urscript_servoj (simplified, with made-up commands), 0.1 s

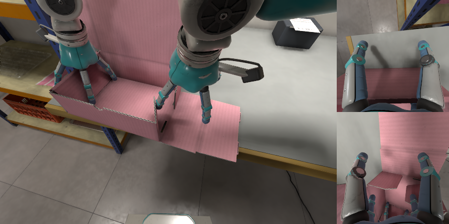R joints 65 23 -83 104 43 -86 -21, 400 -36 857, 36 -1 -93, -45 88 -18, 126, tips 0 -73 123, 73 0 123, 0 71 124, -73 0 123. L joints 74 39 -100 81 76 -64 -91, 490 238 803, 7 18 -98, 89 42 14, 126, tips 0 73 123, 73 0 123, 0 -73 123, -73 0 124. Torso joints 502. Base. Head 1 51. Camera 149 1 1090, 63 2 -78, 2 -100 0
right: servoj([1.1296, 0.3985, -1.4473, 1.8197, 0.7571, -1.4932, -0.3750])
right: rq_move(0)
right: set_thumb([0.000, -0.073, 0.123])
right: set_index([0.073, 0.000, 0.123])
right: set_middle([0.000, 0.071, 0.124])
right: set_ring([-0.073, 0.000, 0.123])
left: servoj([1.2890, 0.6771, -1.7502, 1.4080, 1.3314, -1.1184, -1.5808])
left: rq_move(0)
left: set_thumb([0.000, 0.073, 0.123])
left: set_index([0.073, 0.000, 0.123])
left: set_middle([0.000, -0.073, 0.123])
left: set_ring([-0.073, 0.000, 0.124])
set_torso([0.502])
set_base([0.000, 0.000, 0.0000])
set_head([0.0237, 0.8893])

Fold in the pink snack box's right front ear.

right: servoj([1.1286, 0.3086, -1.4040, 1.6967, 0.8592, -1.4618, -0.4299])
left: servoj([1.2772, 0.6350, -1.7792, 1.3700, 1.2875, -1.1252, -1.5426])
left: rq_move(16)
left: set_index([0.072, 0.000, 0.123])
left: set_middle([0.000, -0.037, 0.129])
left: set_ring([-0.068, 0.000, 0.126])
set_base([0.000, 0.000, -0.0001])
